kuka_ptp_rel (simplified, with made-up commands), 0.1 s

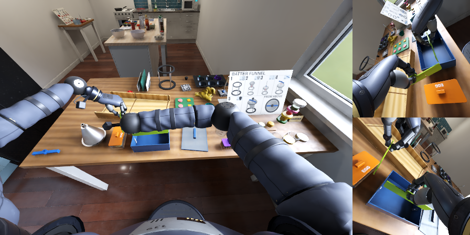R joints 76 -8 -94 87 37 -91 91, 487 160 138, 5 -6 -100, 100 8 4, 0, tips 15 41 124, 24 54 125, 6 54 125, -10 43 56, -22 42 51. L joints 72 60 -75 83 111 -65 -56, 559 301 170, 0 0 -100, -33 95 0, 0, tips 15 -39 124, 24 -52 126, 7 -53 125, -10 -43 56, -22 -42 51. Torso joints 768. Base. Head 0 49. Camera 129 0 637, 66 0 -75, 0 -100 0

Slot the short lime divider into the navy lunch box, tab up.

R: PTP_REL {A1 -1.22, A2 0.12, A3 0.32, A4 -0.11, A5 -1.25, A6 -0.11, A7 -0.41}
L: PTP_REL {A1 -0.11, A2 -0.03, A3 -0.04, A4 0.00, A5 -0.04, A6 0.13, A7 -0.04}
SET_torso({t1 1.3})
